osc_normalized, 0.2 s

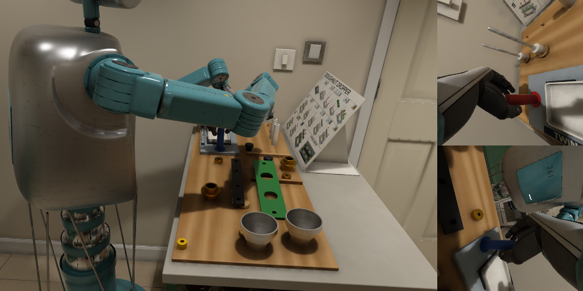R 471 -11 95, 9 47 -88, -98 18 -1, 32, tips 15 25 124, 21 70 125, 4 72 125. L 591 212 96, -14 43 -89, -95 -32 0, 34, tips 15 -22 124, 21 -71 126, 4 -72 125. Base. Camera -124 -943 532, 49 77 -41, 86 -51 7

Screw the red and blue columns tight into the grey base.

[0.000, 0.000, 0.000, 0.000, 0.000, 0.000, 0.29, 0.000, 0.000, 0.000, -0.006, 0.004, 0.000, 0.000, 0.000, 0.000, 0.010, 0.006, 0.004, 0.000, 0.000, 0.509, 0.28, 0.000, 0.000, 0.000, 0.000, 0.000, 0.000, 0.000, 0.000, 0.000, 0.000, 0.000, 0.000]
